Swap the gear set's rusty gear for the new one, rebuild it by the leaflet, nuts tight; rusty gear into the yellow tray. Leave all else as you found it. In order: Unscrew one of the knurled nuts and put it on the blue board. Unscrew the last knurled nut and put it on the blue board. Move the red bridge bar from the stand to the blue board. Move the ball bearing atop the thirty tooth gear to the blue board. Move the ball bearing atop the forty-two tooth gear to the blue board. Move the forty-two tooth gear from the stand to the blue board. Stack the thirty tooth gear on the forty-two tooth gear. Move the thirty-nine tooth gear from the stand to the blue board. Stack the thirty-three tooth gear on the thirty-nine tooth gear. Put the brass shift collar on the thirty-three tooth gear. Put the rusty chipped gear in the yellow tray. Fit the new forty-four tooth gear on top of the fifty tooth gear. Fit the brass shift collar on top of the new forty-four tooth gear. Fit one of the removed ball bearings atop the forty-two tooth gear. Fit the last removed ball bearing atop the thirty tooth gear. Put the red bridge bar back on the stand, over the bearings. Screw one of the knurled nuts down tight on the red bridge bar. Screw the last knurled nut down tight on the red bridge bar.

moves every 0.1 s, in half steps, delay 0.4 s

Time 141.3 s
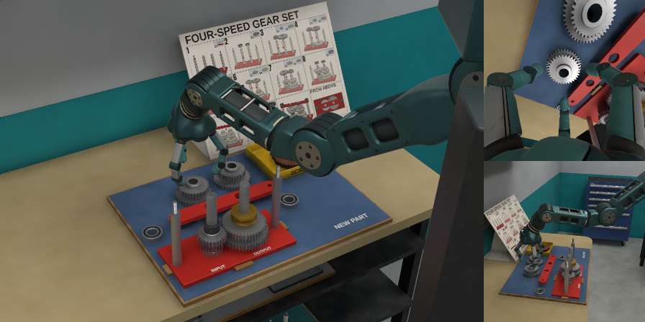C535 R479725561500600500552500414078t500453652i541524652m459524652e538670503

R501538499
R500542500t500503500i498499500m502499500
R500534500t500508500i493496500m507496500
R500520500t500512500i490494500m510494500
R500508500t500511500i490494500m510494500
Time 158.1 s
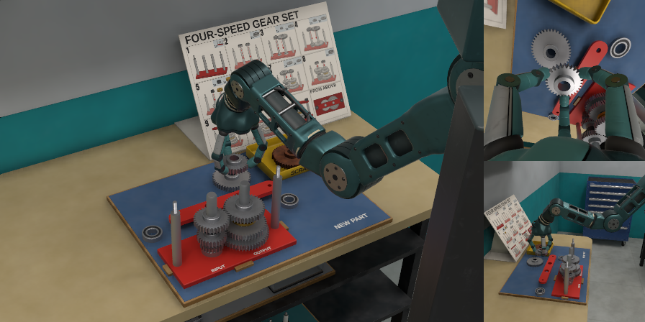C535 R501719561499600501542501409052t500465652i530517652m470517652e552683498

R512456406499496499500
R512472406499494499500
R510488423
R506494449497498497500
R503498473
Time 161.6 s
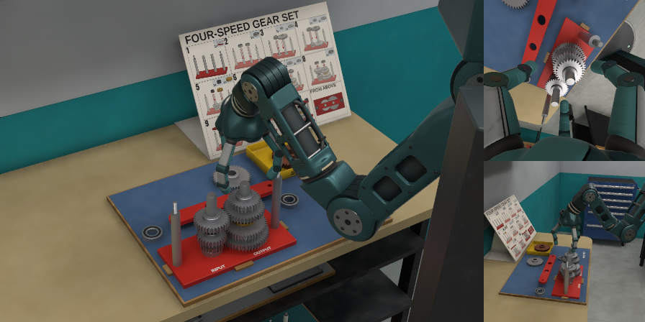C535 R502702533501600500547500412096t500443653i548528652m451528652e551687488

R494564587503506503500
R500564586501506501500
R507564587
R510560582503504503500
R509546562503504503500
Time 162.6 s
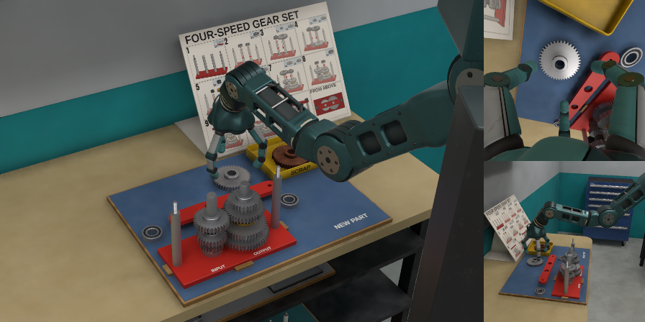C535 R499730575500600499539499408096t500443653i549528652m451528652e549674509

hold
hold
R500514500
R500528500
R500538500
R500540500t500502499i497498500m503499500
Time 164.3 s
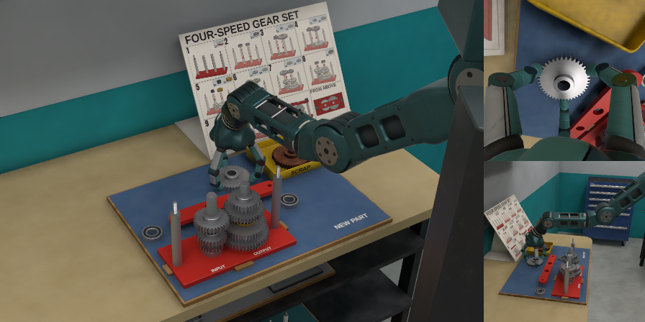C535 R499741576500600500539500408075t500453652i539523652m461523652e548673510

R499472489
R493448472
R490428448
R491418430500502500500
R488414424
R488416424
R488420424499502499500
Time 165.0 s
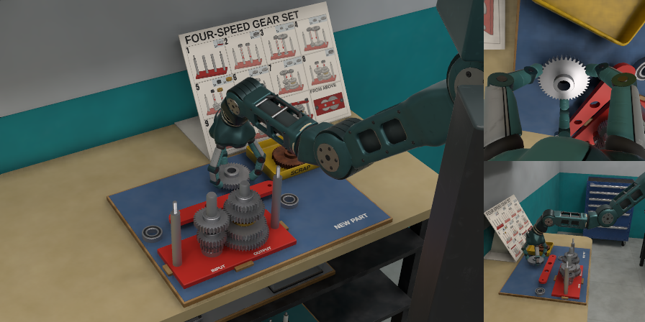C535 R499734572500600500539500408075t500453652i539523652m461523652e550678504

R488422424
R488424421
R487432416500502500500
R485446406i481487495m519488495
R485466397499502499500i481487495m519488495
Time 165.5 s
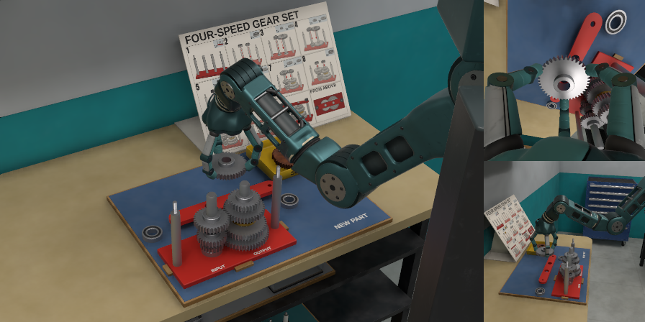C535 R496713551500600500538500407075t500453652i539523652m461523652e548682495

R484482396i481487495m519488495
R487492410i481487495m519488495
R490494434500502500500i481487495m519488495
R495494461i481487495m519488495
R499496483i481487495m519488495
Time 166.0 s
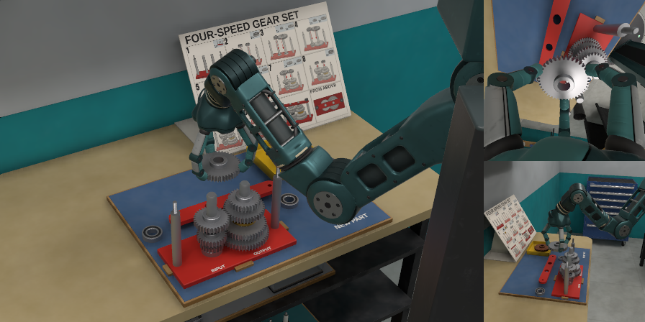C535 R492700527500600501537501407075t500453652i539523652m461523652e544684484

R500496497i481487495m519488495
Ri481487495m519488495
Ri481487495m519488495
Ri481486494m519488495
Ri481486494m519488495
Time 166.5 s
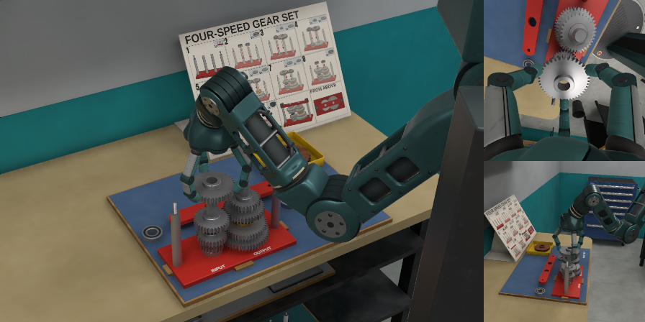C535 R491700514500600501536501407075t500453652i539523652m461523652e543685479

R501504499i481486495m519488495
R501520499i481486495m519488495
R501540499i481486495m519488495
R501554499i481486494m519488495
R501554499i481486494m519488495
R501542499499500501500i481486494m519488495
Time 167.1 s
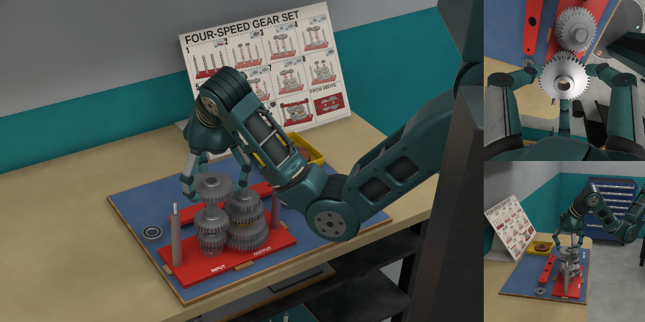C535 R490701514500600500536500407075t500453652i539523652m461523652e544686479

R501526499t500508499i490493498m510494498
R501510499t500501500i500500501m500500501
Rt500499500i501500500m499500500
Rt500499500i501501500m499501500
Rt500498500i501501500m498501500
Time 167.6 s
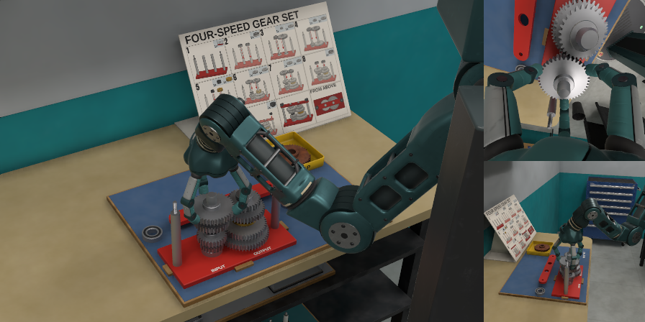C535 R490714514500600500536500407075t500453652i539523652m461523652e550690477

Rt500498500i502501500m498501500
Rt500491500i508505500m493504500
Rt500492500m493504500
Rt500495500
hold
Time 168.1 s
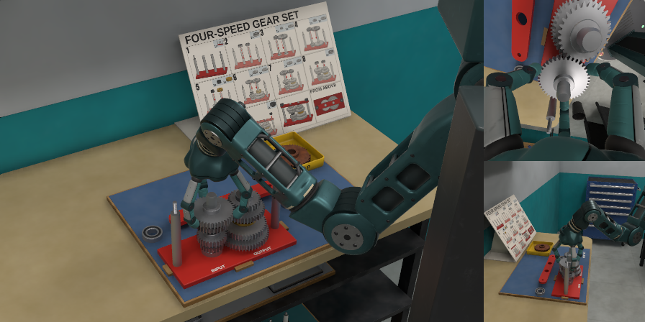C535 R490715514500600500536500407082t500450652i542524653m458524653e550690477

hold
R500500500500498500500
R500488500
R500468500
R499446501
R499434501t500501500i499500500
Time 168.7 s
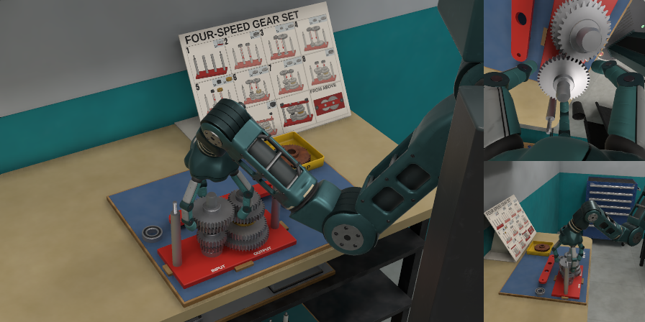C535 R490715514500600500536500407097t500443652i549528652m451528653e550690477

R483436506500502500500t500507500i495497500m505497500
R463452517t500512500i490494500m510494500
R443476524500502497500t500512500i490494500m510494500
R432500530t500512500i490494500m510494500
R429520530500502500500t500510500i490494500m510494500
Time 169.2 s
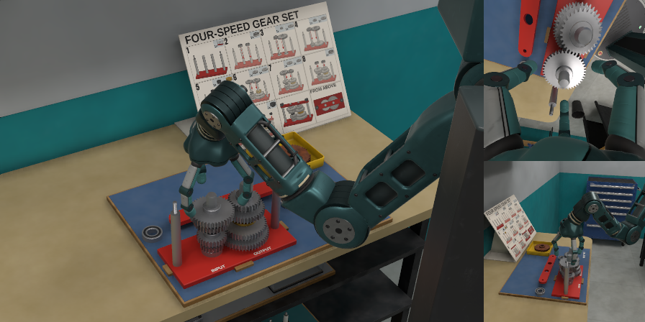C535 R490703514499600500536500407096t500444652i549528652m451528653e543685479

R432530530500504503500t500504499i494496499m506496499
R439544526t500501500i499499500m502499500
R447558522t500501500i499500500m501499500
R458570519501502501500t500507499i492495498m509495498
R468576514t500502500i498499500m502499500
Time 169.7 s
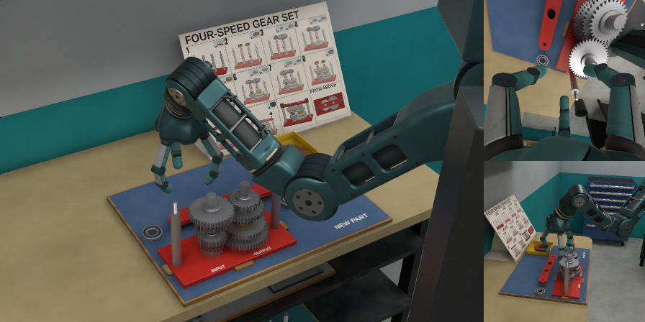C535 R474701521501600499534499406063t500461652i535520653m466520653e532675484

R478580510t500504499i494497498m506496498
R485582505t500498501i502501501m497502501
R490572505
R494556503
R497536500
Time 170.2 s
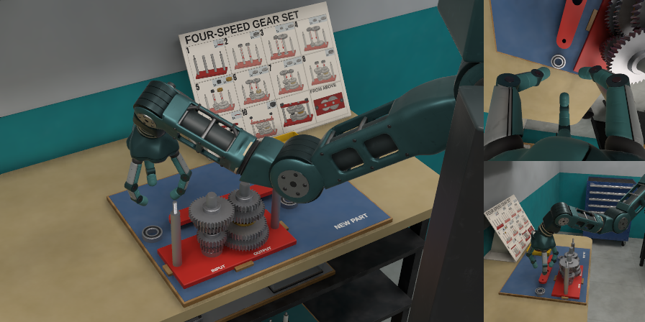C535 R462718526501600500533499406051t500465652i530517652m471517652e527670486

R500516500
R500504500
hold
hold
R500504500
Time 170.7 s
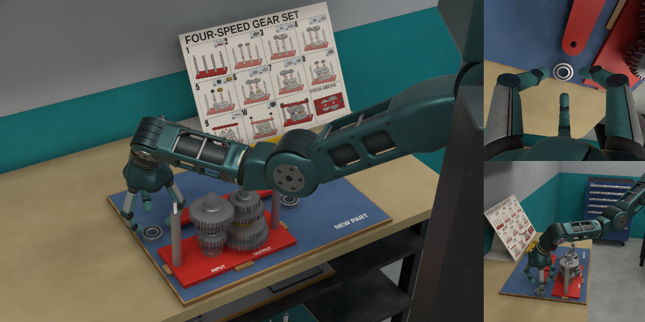C535 R460732527501600500533500406055t500464653i531518652m469518652e526668486

R500520500
R500536500t500503500i498499500m502499500
R500536500t500509500i493496500m507496500
R500528500t500512500i490494500m510494500
R500516500t500511500i490494500m510494500
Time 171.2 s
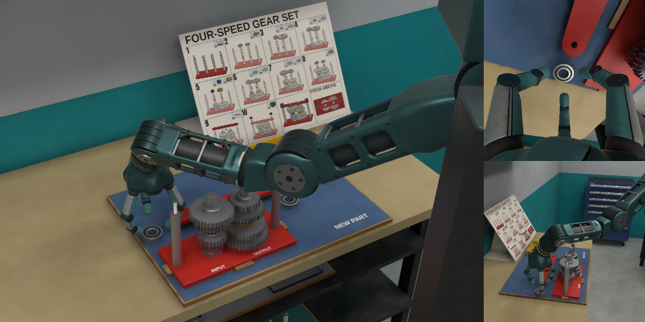C535 R460736527501600500533500406055t500464653i531518652m469518652e526668486

Rt500503498i496497498m505497498
Rt500507496i490494495m510494495
Rt500513493i483490490m517490490
Rt500514494i483490491m518490491
hold
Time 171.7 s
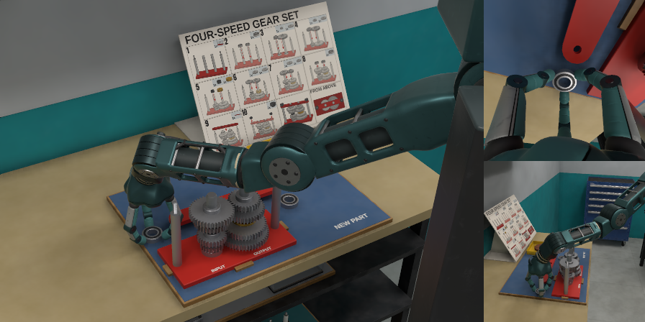C535 R460740527500600500533500406037t500473653i523514653m476514653e524665487

R501496501
R503482500
R504462498
R511438494
R521418492
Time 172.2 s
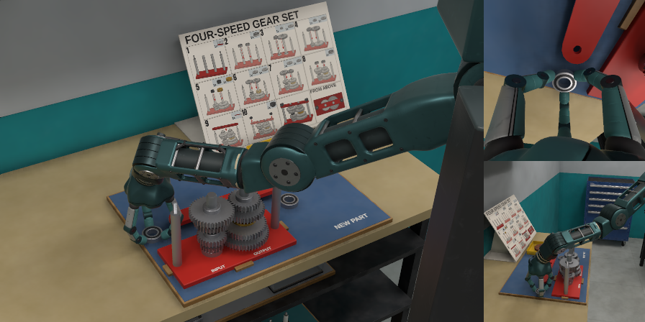C535 R460741527500600500533500406035t500474651i522513651m478513651e525666487

R529410486
R533410484500498500500
R536410484
R539414484
R550424481499498499500
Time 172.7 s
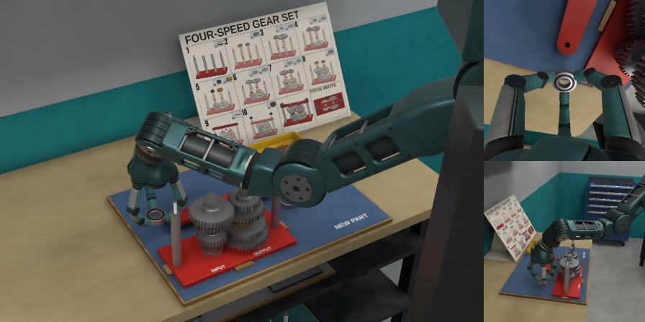C535 R465721525500600500533501406035t500474651i522513651m478513651e531673484

R562438473
R575460468
R578480468500498497500
R562494473
R542498481499498499500
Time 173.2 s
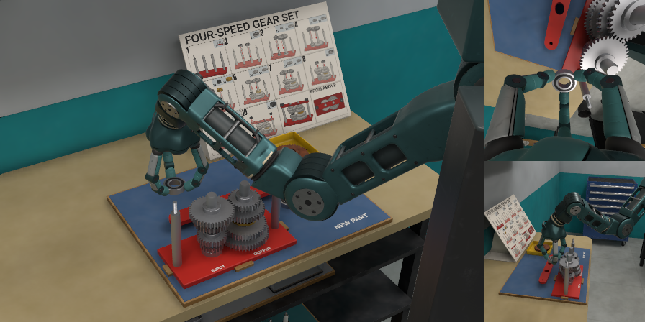C535 R476702520499600501534501406035t500474651i522513651m478513651e536679482

R521500492
hold
hold
R500500500500500497500
hold
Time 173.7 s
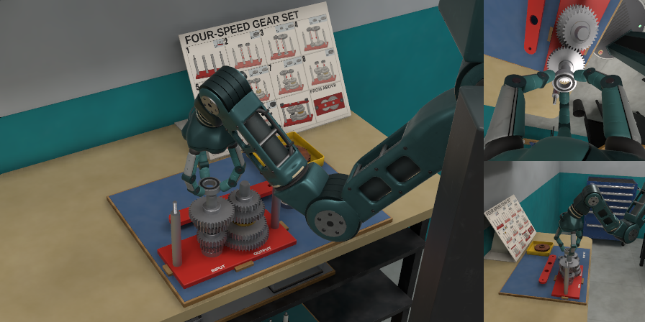C535 R490700514499600500536501407035t500474651i522513651m478513651e544685479

hold
R500512500
R500524500
R500534500
R500536500
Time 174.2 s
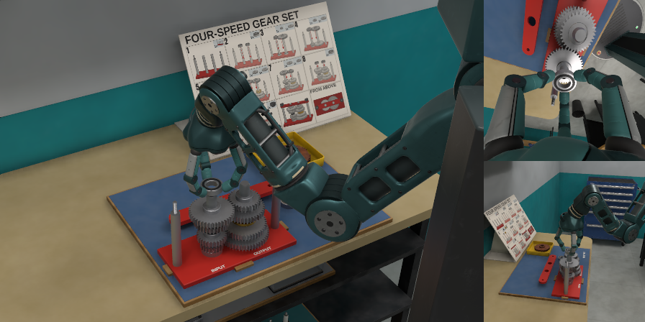C535 R490700514500600500536500407035t500474651i522513651m478513651e543685479

R501532499
R501522499t500510496i488492494m513492494
R500512500t500503499i496497499m504497499
Rt500499500i501500500m499500500
Rt500499500
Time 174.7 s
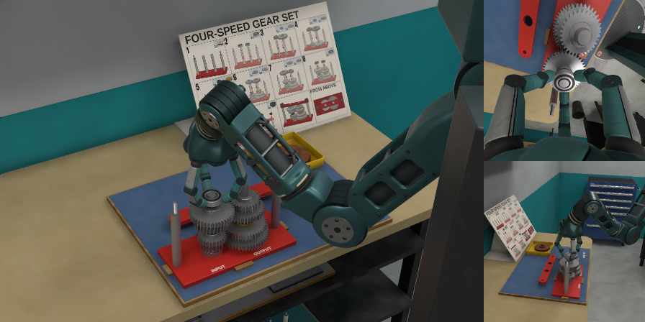C535 R490708514501600500536500407035t500474651i522513651m478513651e547688478

Rt500498500i501501500m499501500
Rt500498500i502501500m498501500
Rt500494500i505503500m495503500
Rt500494500i506504500m494504500
Rt500494501i505503501
Rm497502501
